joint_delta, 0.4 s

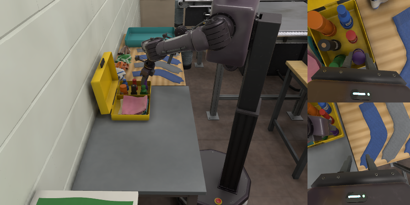R joints -12 -9 8 125 -10 -94 -11, 430 -226 171, 30 6 -95, 18 -98 0, 43. L joints 66 -4 -97 54 -59 -30 140, 548 -68 68, 31 -1 -95, -3 -100 0, 36. Torso joints 852. Base. Camera -89 1172 905, 34 -74 -59, -91 -41 -2

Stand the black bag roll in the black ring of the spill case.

L501498500496500503496511 B500500500
